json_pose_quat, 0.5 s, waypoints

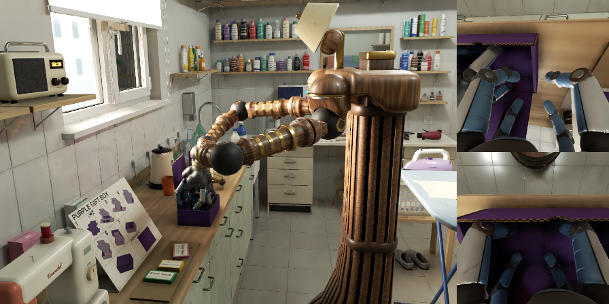R 653 -23 901, 0 0 -100, 70 71 0, 84, tips 0 -52 179, 51 0 179, 0 52 179, -52 0 179. L 662 122 1003, 33 -14 -93, -64 69 -33, 74, tips 0 49 179, 50 0 179, 1 -45 179, -50 0 179. Base. Camera 176 1763 1631, 18 -96 -23, -98 -18 -3
{"right": {"position": [0.653, -0.023, 0.901], "rotation": [0.002, 0.379, 0.926, 0.002], "gripper": 0.084, "thumb": [0.000, -0.052, 0.179], "index": [0.051, 0.000, 0.179], "middle": [0.000, 0.052, 0.179], "ring": [-0.052, 0.000, 0.179]}, "left": {"position": [0.662, 0.122, 1.003], "rotation": [0.127, -0.372, 0.910, -0.129], "gripper": 0.074, "thumb": [0.000, 0.049, 0.179], "index": [0.050, 0.000, 0.179], "middle": [0.001, -0.045, 0.179], "ring": [-0.050, 0.000, 0.179]}, "base": [0.000, 0.000, 0.000]}

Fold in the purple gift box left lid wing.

{"right": {"position": [0.651, -0.024, 0.889], "rotation": [-0.001, 0.378, 0.926, 0.000], "gripper": 0.094, "thumb": [0.000, -0.056, 0.181], "index": [0.056, 0.000, 0.181], "middle": [0.000, 0.058, 0.181], "ring": [-0.055, 0.000, 0.181]}, "left": {"position": [0.700, 0.104, 1.006], "rotation": [0.072, -0.379, 0.917, -0.104], "gripper": 0.080, "thumb": [0.000, 0.049, 0.178], "index": [0.049, 0.000, 0.178], "middle": [0.001, -0.051, 0.179], "ring": [-0.050, 0.000, 0.178]}}
